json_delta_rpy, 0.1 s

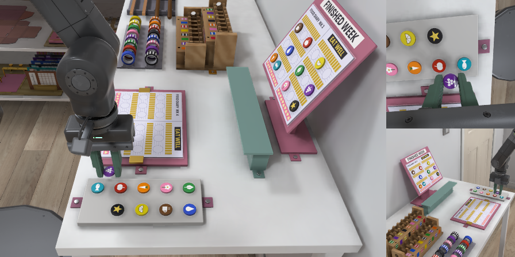R 428 -155 51, 3 -1 -100, -99 15 -3, 23. Camera 482 -629 564, 17 73 -66, 98 -18 5

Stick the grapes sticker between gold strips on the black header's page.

{"arm": {"position": {"x": 12.4, "y": 18.8, "z": -0.1}, "rotation": {"roll": 0.1, "pitch": 0.3, "yaw": 0.0}}}
